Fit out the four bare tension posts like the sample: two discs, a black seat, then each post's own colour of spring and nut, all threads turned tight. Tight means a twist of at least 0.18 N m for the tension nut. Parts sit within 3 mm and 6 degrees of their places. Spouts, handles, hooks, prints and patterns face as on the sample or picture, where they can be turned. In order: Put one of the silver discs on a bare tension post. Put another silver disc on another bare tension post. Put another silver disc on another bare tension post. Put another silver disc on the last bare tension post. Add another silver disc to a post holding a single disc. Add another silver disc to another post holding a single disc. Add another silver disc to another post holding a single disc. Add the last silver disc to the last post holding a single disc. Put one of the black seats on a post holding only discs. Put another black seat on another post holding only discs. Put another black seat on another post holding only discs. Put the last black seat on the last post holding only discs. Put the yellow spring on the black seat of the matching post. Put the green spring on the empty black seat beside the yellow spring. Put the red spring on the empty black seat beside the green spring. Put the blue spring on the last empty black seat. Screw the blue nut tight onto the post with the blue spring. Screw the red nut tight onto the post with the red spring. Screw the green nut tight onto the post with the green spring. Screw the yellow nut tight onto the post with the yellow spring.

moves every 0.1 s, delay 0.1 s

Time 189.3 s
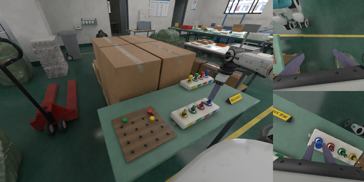C536 R618610382500600500435499424035e612537307 L380565248500600500419500441128e384509174

R500500500501445499500
R500500500501446500500
R500499500500446500500
R500500500500446500500
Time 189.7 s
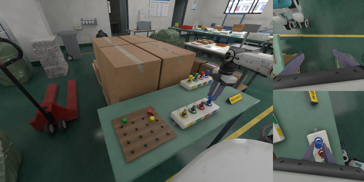C536 R618610382500600500513500401035e613536307 L380565248500600500419500441128e384509174

R500500500500446500500
R500500500500445500500
R500500500500445500500
R500500501500446500500
